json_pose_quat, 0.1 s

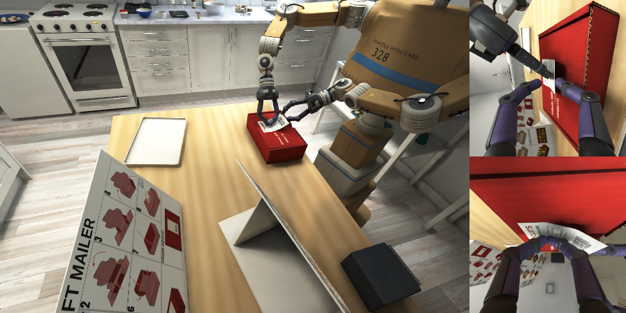R 502 -173 929, 23 61 -76, -94 34 -1, 0, tips 0 -8 145, 0 5 145. L 438 -153 959, 78 -38 -49, -48 13 -87, 21, tips 0 20 147, 0 -18 147. Base. Camera 1051 377 1465, -41 -58 -70, -85 52 6
{"right": {"position": [0.502, -0.173, 0.929], "rotation": [0.286, -0.540, 0.766, 0.197], "gripper": 0.000, "thumb": [0.000, -0.008, 0.145], "index": [0.000, 0.005, 0.145]}, "left": {"position": [0.438, -0.153, 0.959], "rotation": [0.246, -0.492, 0.710, -0.440], "gripper": 0.021, "thumb": [0.000, 0.020, 0.147], "index": [0.000, -0.018, 0.147]}, "base": [0.000, 0.000, 0.000]}

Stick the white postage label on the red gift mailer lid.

{"right": {"position": [0.501, -0.173, 0.921], "rotation": [0.281, -0.540, 0.768, 0.197], "thumb": [0.000, 0.005, 0.139], "index": [0.000, -0.014, 0.136]}, "left": {"rotation": [0.245, -0.492, 0.710, -0.440], "gripper": 0.019, "thumb": [0.000, 0.018, 0.146]}}
